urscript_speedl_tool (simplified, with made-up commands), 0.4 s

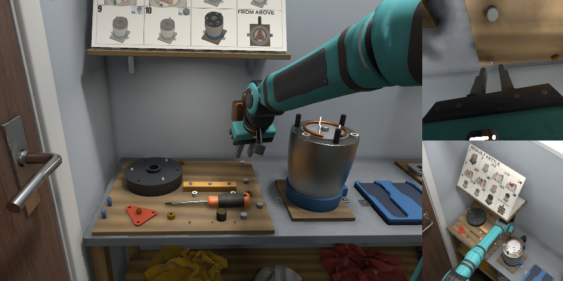R 107 387 794, -13 87 47, -97 0 -26, 26. Base. Camera 451, 1 41 91, 100 -3 0

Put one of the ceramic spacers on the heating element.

speedl(in_tool([-0.004, -0.005, 0.025, 0.01, -0.01, 0.01]), a=5)
rq_move(194)
set_base([0.000, 0.000, 0.000])
